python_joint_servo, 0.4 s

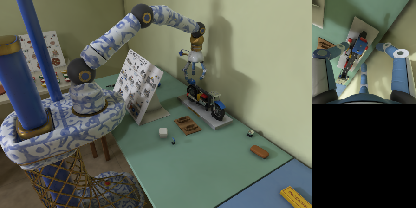R joints -2 52 0 62 -1 67 5, 652 9 162, -2 -2 -100, 100 -5 -2, 72, tips 0 -49 146, 36 20 147, -36 21 146. Torso joints 573. Base. Camera -48 -833 674, 40 74 -54, 87 -49 -3
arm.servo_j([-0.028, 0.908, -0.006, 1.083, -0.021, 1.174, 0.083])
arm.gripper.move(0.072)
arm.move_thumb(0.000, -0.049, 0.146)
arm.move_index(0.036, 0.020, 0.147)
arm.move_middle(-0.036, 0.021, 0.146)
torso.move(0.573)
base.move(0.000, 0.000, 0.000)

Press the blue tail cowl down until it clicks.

arm.servo_j([-0.023, 0.888, 0.000, 1.123, -0.017, 1.144, 0.072])
arm.gripper.move(0.035)
arm.move_thumb(0.000, -0.029, 0.147)
arm.move_index(0.019, 0.011, 0.147)
arm.move_middle(-0.019, 0.011, 0.146)
